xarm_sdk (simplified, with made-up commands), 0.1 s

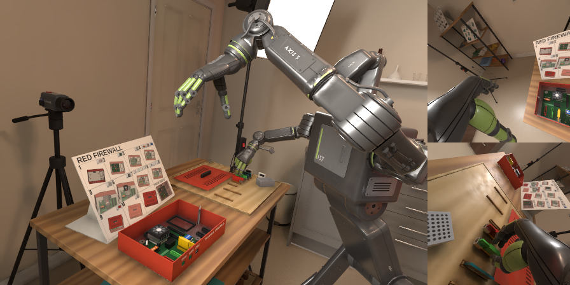R 185 -565 57, 20 -16 -97, 70 71 3, 20, tips 14 29 125, 24 64 125, 7 65 125, -10 40 66, -21 39 59. L 577 120 479, 0 0 -100, -100 0 0, 96, tips 15 12 123, 21 -106 124, 4 -106 125, -13 -107 122, -28 -104 102. Base. Camera 708 723 568, -25 -93 -25, -97 23 11
right.set_servo_cartesian([185.3, -565.3, 57.0, 178.2, 15.0, 135.0])
right.set_gripper_position(177)
right.move_thumb(14.4, 29.5, 124.8)
right.move_index(23.9, 64.3, 125.2)
right.move_middle(6.7, 64.6, 125.4)
right.move_ring(-9.8, 40.3, 65.9)
right.move_little(-21.1, 38.7, 59.4)
left.set_servo_cartesian([577.4, 119.7, 478.6, 179.9, 0.1, -90.0])
left.set_gripper_position(850)
left.move_thumb(15.1, 12.0, 123.1)
left.move_index(21.1, -105.6, 124.2)
left.move_middle(4.0, -106.2, 125.3)
left.move_ring(-12.5, -106.9, 121.5)
left.move_little(-28.1, -104.4, 102.2)
base.move(0.0, 0.0, 0.0)

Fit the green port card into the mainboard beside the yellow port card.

right.set_servo_cartesian([185.8, -565.5, 47.3, 178.2, 15.1, 135.0])
right.move_thumb(14.5, 29.4, 124.8)
right.move_index(23.9, 64.4, 125.2)
right.move_middle(6.7, 64.7, 125.3)
right.move_ring(-9.8, 40.4, 66.1)
right.move_little(-20.9, 38.7, 59.4)
left.set_servo_cartesian([577.5, 119.7, 478.6, 179.9, 0.1, -90.0])
